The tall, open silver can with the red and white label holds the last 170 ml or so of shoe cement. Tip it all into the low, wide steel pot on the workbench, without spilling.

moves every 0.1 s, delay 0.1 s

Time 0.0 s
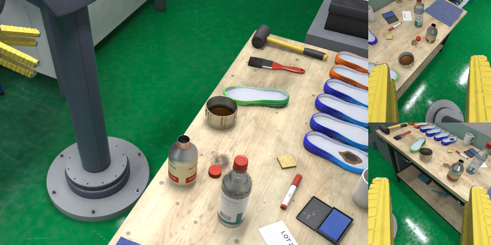C545 R414661468588544518522496403110e328712473 L504633548506559420405478476110e555639647

hold
R504500499
R509500496
R520502492500500499500
R532505487501501498500
R541510483501502498500e526506495
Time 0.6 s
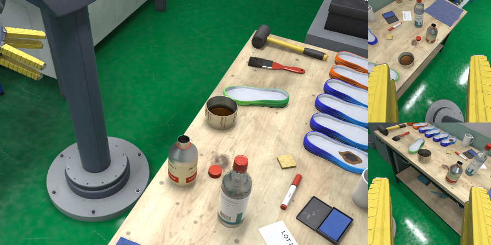C545 R420661466588544519523496403110e330712471 L504633548506559420405478476110e555639647

R545515481501502497500e530511498
R546520480501502496500e530515504
R546525480501502496500e529518509
R544529481502503496500e528521513
R542532482502503496500e527522517
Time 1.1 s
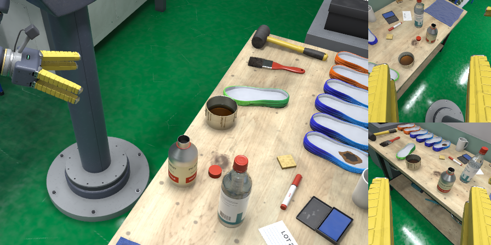C545 R443671455591538518520497402110e345717471 L504633548506559420405478476110e555639647

R540535482501503496500e526522519
R539537483501503495500e526522521
R537538484502503495500e525521522
R536540485502503496500e525519522
R536541486501503497500e525516521
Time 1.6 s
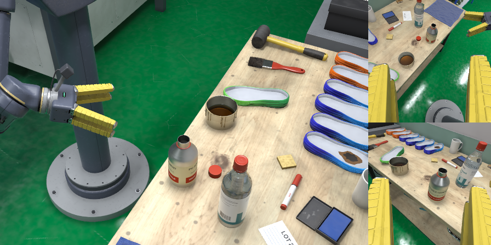C545 R463690445594530515516499401110e359728479 L504633548506559420405478476110e555639647

R535542487501503497500e525514520
R533540489e524511517
R531537491501502498500
R525529494
R516520497
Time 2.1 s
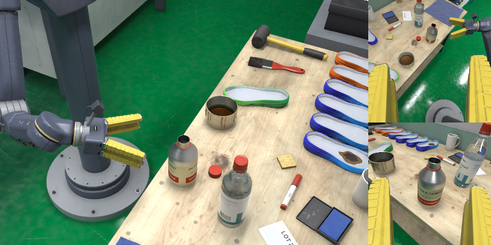C545 R481710439596525513514500401110e372734488 L504633548506559420405478476110e555639647

R508511498
hold
hold
R501500500
R505504501
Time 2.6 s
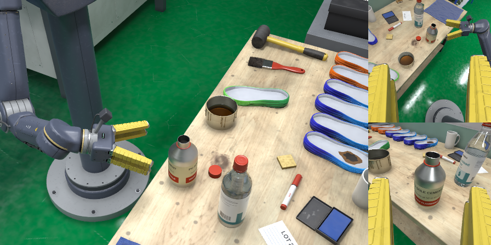C545 R484714438596526513513500401110e375735489 L504633548506559420405478476110e555639647

R510508502
R520515502
R529520503
R537522505e529501510
R538519506500500500460e532500510
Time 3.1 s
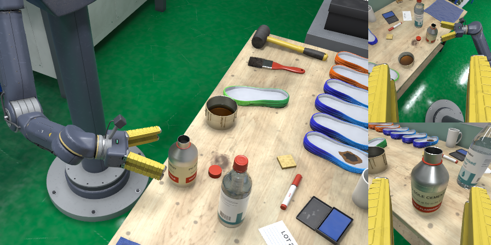C545 R494721439596526513513500401110e381735491 L504633548506559420405478476110e555639647

R535514506500500500460
R527510505500501501460
R519506503499501501460
R512504502499500500460
R506502500500500500460
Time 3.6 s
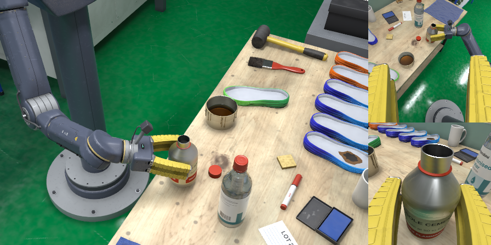C545 R509727441596526513513500401079e394734494 L504633548506559420405478476110e555639647

R502502500500500500490
R501502500500501500490
R500502500500501500490
hold
hold
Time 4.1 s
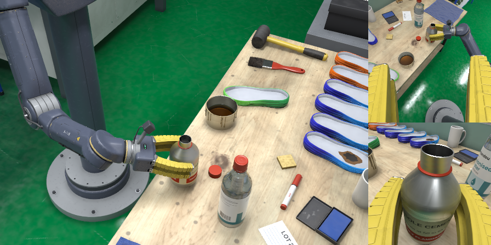C545 R510727441596525512513500401077e395734494 L504633548506559420405478476110e555639647

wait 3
R500496500
R501488501
R504475505497499500500
R508466509494498499500e508494494
R513467514489497498500e511494496
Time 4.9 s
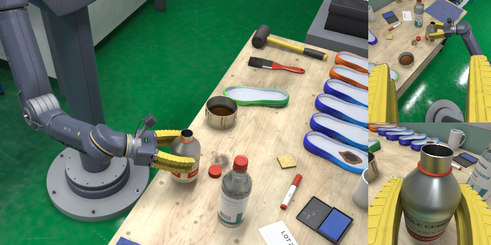C545 R511720443596526512513497401077e395733492 L504633548506559420405478476110e555639647

R517472518486496496500e511495498
R519480520484495496500e510496500
R519485520482495496500e510497501
R519490520482495496500
R518493520483495496500
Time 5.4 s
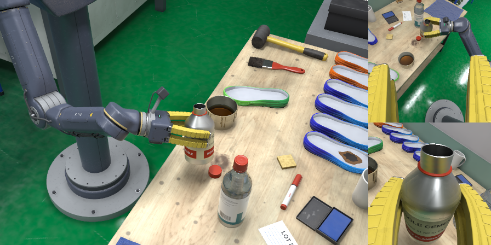C545 R521709452596525512520469407077e401731491 L504633548506559420405478476110e555639647

R518495520483495496500
R518496520482496496500
R517498519482496496500
R517499519482496497500e509499504
R518500518483495497500e510499505
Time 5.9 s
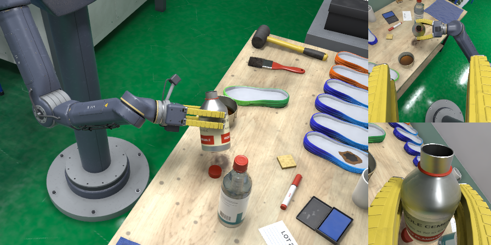C545 R531707462597523512524440424077e405730492 L504633548506559420405478476110e555639647

R518501519483495496500
R517503518482496496500
R517503519482496496500
R517503519482496496500
R518504519482496496500
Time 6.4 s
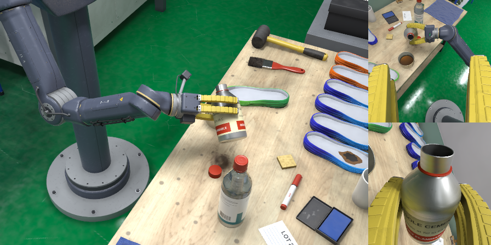C545 R541709471597522513525417450077e409729494 L504633548506559420405478476110e555639647

R517505518483496497500
R515505517485497497500
R511504512489498498500e506500506
R507503508493499499500
hold
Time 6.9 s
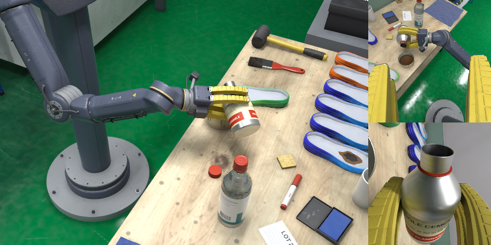C545 R549711479597521513524406474077e413728496 L504633548506559420405478476110e555639647

hold
hold
hold
R500500500496499499500
R501501500493498498500
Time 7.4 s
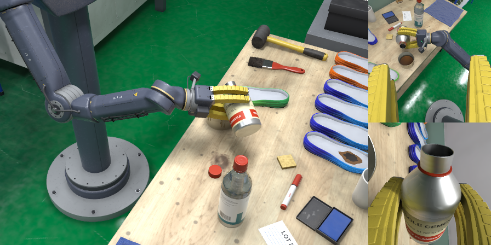C545 R549712480597521512524406476077e414728496 L504633548506559420405478476110e555639647

R501502500489497498500
R501503500486497498500
R501504501487498498500
R501504501490498498500
R500504501492498499500
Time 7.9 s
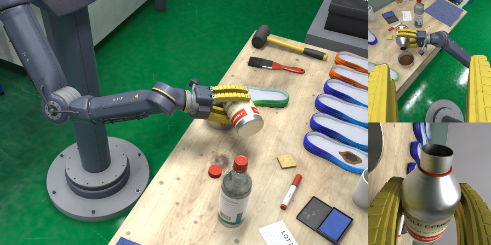C545 R550714480597521513521402496077e413727493 L504633548506559420405478476110e555639647

R500503500493499499500
R500502501494499499500
R501502501494499499500
R500502501495499499500
R500502502495499499500
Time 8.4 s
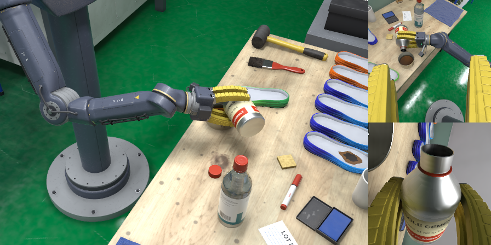C545 R550715480597521512520402508077e412726491 L504633548506559420405478476110e555639647

R500501502495498499500
R501501501494498499500
R500501501494499499500
R500501502495499499500
R500500501495499499500
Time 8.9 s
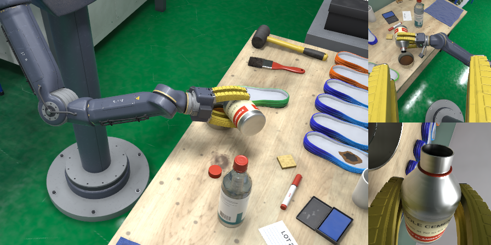C545 R550716481597521513518403518077e411726490 L504633548506559420405478476110e555639647

R501500501494499499500
R500500501494499499500
R500500501495499499500
R500499501495499499500e500500500
R500499502495499499500e501500501
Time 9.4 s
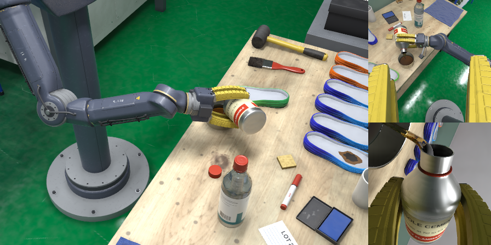C545 R550717482597521513517405528077e410725488 L504633548506559420405478476110e555639647

R500499503494499499500
R500499502494499499500
R500498502495499499500
R500497502495498499500
R500498503495498499500
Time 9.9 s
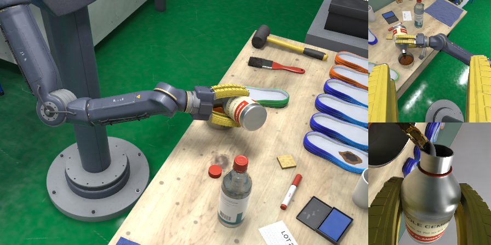C545 R551716483597521512515408537077e410725488 L504633548506559420405478476110e555639647

R500498503494499499500
R500498503494499500500
R499498503494499500500
R499498503494499499500
R499497504493498498500
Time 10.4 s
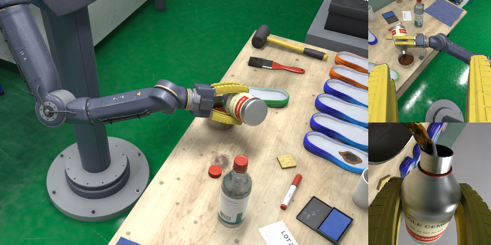C545 R551715484597521512513413547077e410724486 L504633548506559420405478476110e555639647

R500496504492498498500
R499496505491498499500
R499496507490498499500
R499495507489497498500
R499495507488497497500
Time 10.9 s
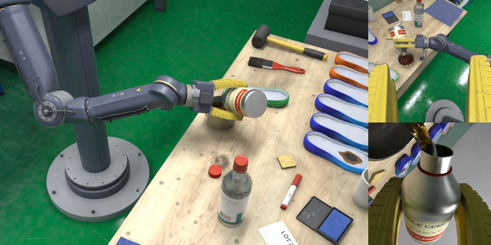C545 R550714487597521512509421561077e409723484 L504633548506559420405478476110e555639647

R499495508487497498500
R498497509486497498500
R498497509486497498500
R497497509486497497500
R498497509486497498500
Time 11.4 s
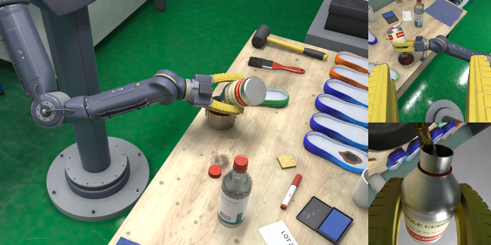C545 R550712492597521513503439579077e409721481 L504633548506559420405478476110e555639647

R498498507489497498500e499494491
R498499505492498499500e499493490
Re499495494
R500500501
hold
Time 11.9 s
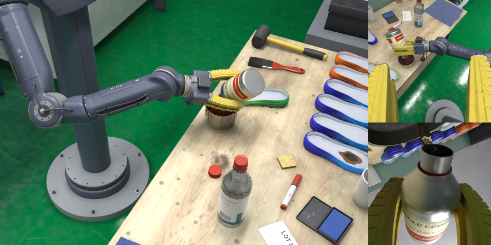C545 R549711494597521513499451587077e408718478 L504633548506559420405478476110e555639647

hold
hold
hold
hold
hold
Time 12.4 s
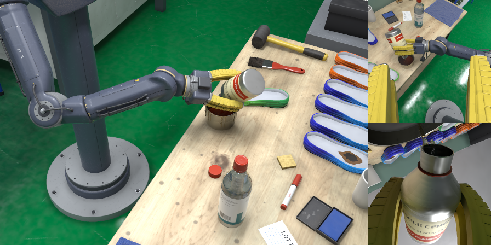C545 R549711494597521513499451587077e408718478 L504633548506559420405478476110e555639647

hold
hold
hold
hold
hold
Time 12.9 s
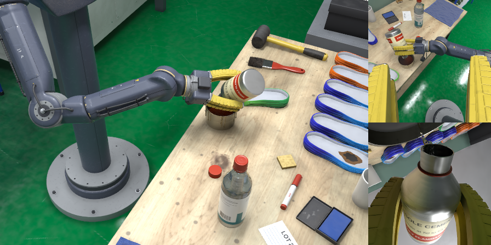C545 R549711494597521513499451587077e408718478 L504633548506559420405478476110e555639647

hold
hold
hold
hold
hold
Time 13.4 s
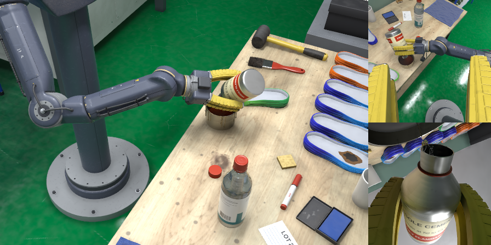C545 R549711494597521513499451587077e408718478 L504633548506559420405478476110e555639647

hold
hold
hold
hold
hold
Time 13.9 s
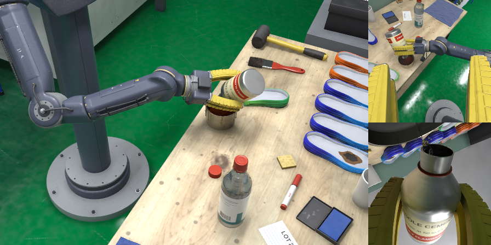C545 R549711494597521513499451587077e408718478 L504633548506559420405478476110e555639647

hold
hold
hold
hold
hold
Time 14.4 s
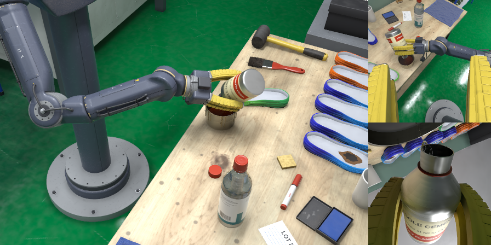C545 R549711494597521513499451587077e408718478 L504633548506559420405478476110e555639647

hold
hold
hold
hold
hold
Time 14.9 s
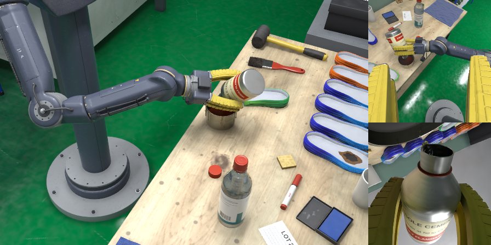C545 R549711494597521513499451587077e408718478 L504633548506559420405478476110e555639647

hold
hold
hold
hold
hold
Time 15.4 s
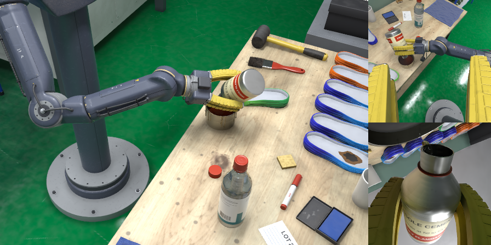C545 R549711494597521513499451587077e408718478 L504633548506559420405478476110e555639647

hold
hold
hold
hold
hold
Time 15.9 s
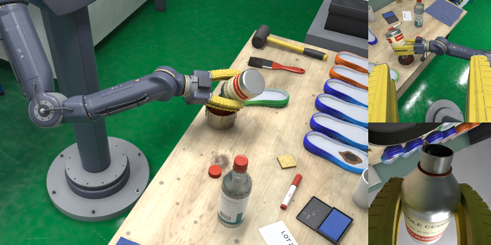C545 R549711494597521513499451587077e408718478 L504633548506559420405478476110e555639647

hold
hold
R500500498502501500500
R501500496506501501500
R502501493511502502500
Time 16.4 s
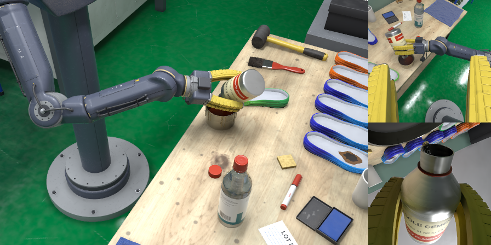C545 R549711494597521512500449586077e408718478 L504633548506559420405478476110e555639647

R503502491515503502500
R503503490517504502500
R502504488518504503500
R501506488518504503500
R501506488519504503500
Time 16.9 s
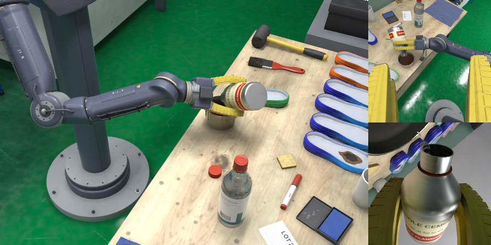C545 R550713489597521513507426567077e409720480 L504633548506559420405478476110e555639647

R502506489519505503500
R502506490518505503500
R501506491518504503500
R500505491518504503500
R499501492518504503500
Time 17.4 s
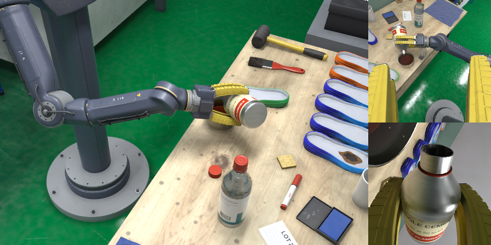C545 R551716483597521513515409538077e409722484 L504633548506559420405478476110e555639647

R499499495518504503500
R499495496518504503500
R498493496519504503500e504506511
R498491496518504503500e504506512
R498491498518504503500
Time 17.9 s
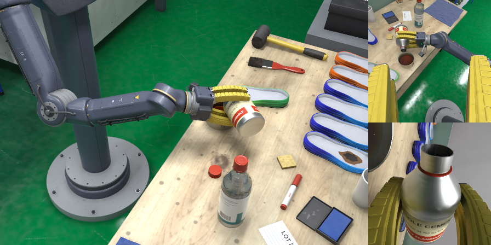C545 R550714480597521513521402503077e411725488 L504633548506559420405478476110e555639647

R498492498518504503500
R497494498518504503500
R491494491518504503500
R484493484518504503500
R481493480518504504500
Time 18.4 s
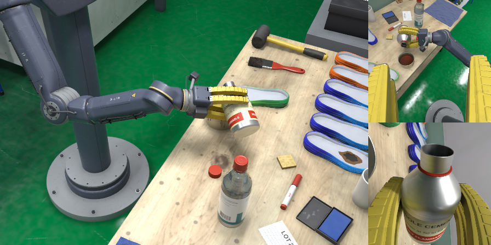C545 R547711478597521513524408469077e412727492 L504633548506559420405478476110e555639647

R481493480518504504500
R482494480518504504500e492503499
R481496480518504503500
R482497481518505503500
R482497481518505504500
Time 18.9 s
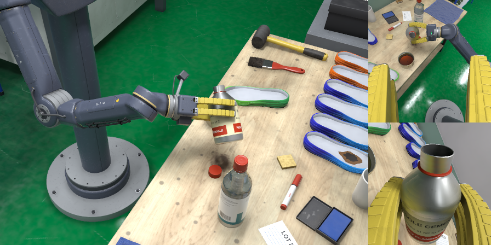C545 R536708467597522513525425438077e407729491 L504633548506559420405478476110e555639647

R482498480518504504500
R482499480518504504500
R481501480518505504500
R481502481518505504500e493503500
R481504480518505503500
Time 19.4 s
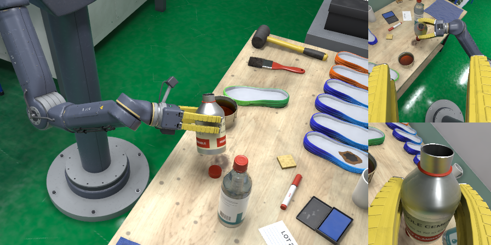C545 R526708457596524512523452415077e401729489 L504633548506559420405478476110e555639647

R481506480518505503500
R481509479518504504500
R481512479518504504500
R481518479517505504500e491504502
R482524482516505504500e492506505
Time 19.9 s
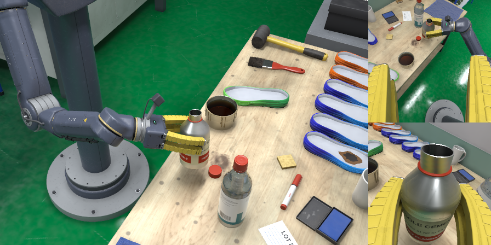C545 R515712447596525513517485403077e396730488 L504633548506559420405478476110e555639647

R487526486511503502500e493505505
R491526491506502501500e494505505
R495520495502501501500
R498514498
R500509499
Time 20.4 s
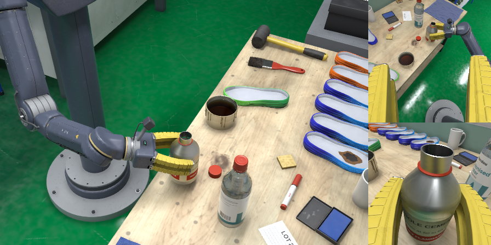C545 R510724441596526512513499401077e393733491 L504633548506559420405478476110e555639647

R500506500
R500503500
R500503500
R500502500
hold
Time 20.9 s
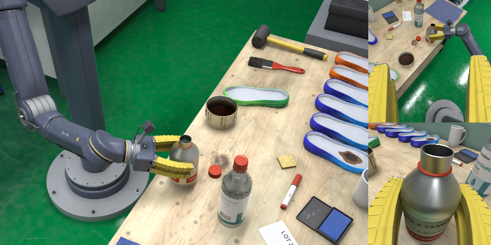C545 R510727441596526513513499401077e392733491 L504633548506559420405478476110e555639647

hold
hold
R500503500501500500531
hold
R501502501500500501500
